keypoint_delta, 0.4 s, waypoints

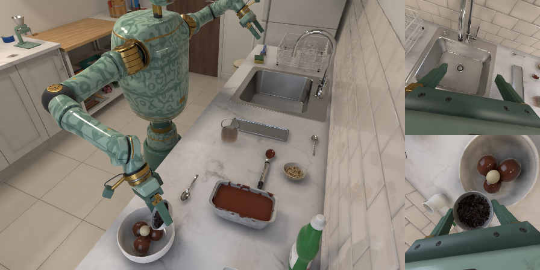R -114 601 406, 39 87 -31, -54 49 69, 84. L 300 387 1348, 67 70 -23, -33 0 -95, 110. Base. Camera 716, 0 62 79, 100 0 0

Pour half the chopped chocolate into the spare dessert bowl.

R462518493538461511572476510 L500500500 B500500500
